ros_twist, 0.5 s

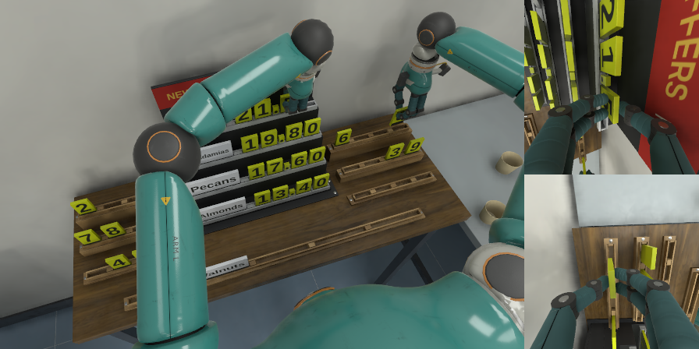R 561 -403 135, 0 -1 -100, -100 0 0, 3, tips 0 -10 145, 12 10 147, -12 10 146. L 603 -96 243, 42 -2 -91, 90 -5 42, 10, tips 0 15 146, 12 -12 145, -12 -12 145. Base. Camera 56 124 803, 54 -14 -83, -31 -95 -4

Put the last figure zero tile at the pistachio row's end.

right_twist: {linear: {x: -0.001, y: 0.098, z: 0.067}, angular: {x: -0.01, y: -0.10, z: 0.00}}
right_gripper: {position: 0.000}
right_thumb: {thumb_x: 0.000, thumb_y: 0.000, thumb_z: 0.000}
right_index: {index_x: 0.000, index_y: 0.000, index_z: 0.000}
right_middle: {middle_x: 0.000, middle_y: 0.000, middle_z: 0.000}
left_twist: {linear: {x: -0.024, y: 0.049, z: 0.056}, angular: {x: 0.00, y: 0.05, z: 0.01}}
left_gripper: {position: 0.022}
left_thumb: {thumb_x: 0.000, thumb_y: 0.009, thumb_z: 0.000}
left_index: {index_x: 0.000, index_y: -0.009, index_z: 0.002}
left_middle: {middle_x: 0.000, middle_y: -0.009, middle_z: 0.002}
cmd_vel: {linear: {x: 0.000, y: 0.000}, angular: {z: 0.000}}
